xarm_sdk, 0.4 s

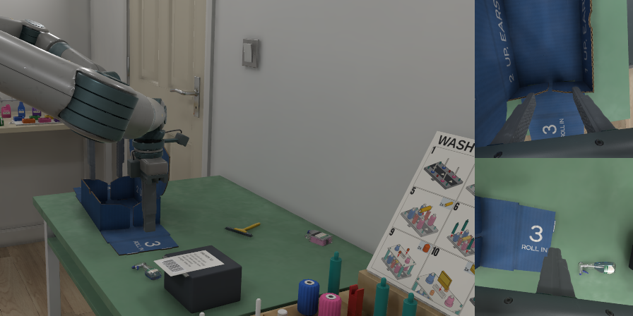R 548 -279 827, 2 0 -100, -11 -99 0, 0. L 590 120 844, 0 1 -100, -100 7 0, 67. Base. Camera 36 -1428 1298, 53 82 -24, 84 -53 4
right.set_servo_cartesian([548.1, -279.4, 826.7, -179.9, -1.0, -6.3])
right.set_gripper_position(0)
left.set_servo_cartesian([590.2, 119.6, 843.8, 179.9, 0.8, -94.2])
left.set_gripper_position(446)
base.move(0.0, 0.0, 0.0)

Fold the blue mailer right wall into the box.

right.set_servo_cartesian([547.3, -289.6, 817.3, -179.8, 0.3, -6.6])
right.set_gripper_position(1)
left.set_servo_cartesian([590.3, 119.7, 838.1, 179.5, 1.0, -94.1])
left.set_gripper_position(448)
base.move(-0.1, 0.0, 0.0)
